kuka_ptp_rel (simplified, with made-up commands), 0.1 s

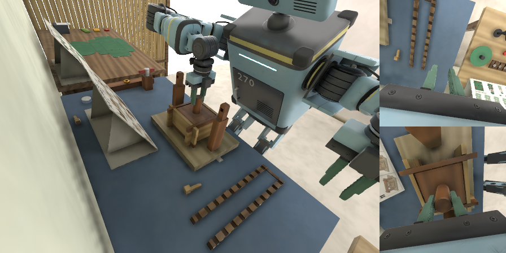R joints 129 32 -95 130 -82 84 7, 347 -93 186, -1 1 -100, -100 -1 1, 35. L joints 124 74 -72 112 101 -112 -138, 417 403 297, -1 1 -100, -2 100 1, 26. Torso joints 393. Base. Camera 776 359 567, -51 -57 -65, -80 59 11

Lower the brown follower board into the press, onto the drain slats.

R: PTP_REL {A1 -0.28, A2 -0.02, A3 -0.23, A4 0.04, A5 -0.43, A6 -0.14, A7 0.06}
R: GRIP(0.0)
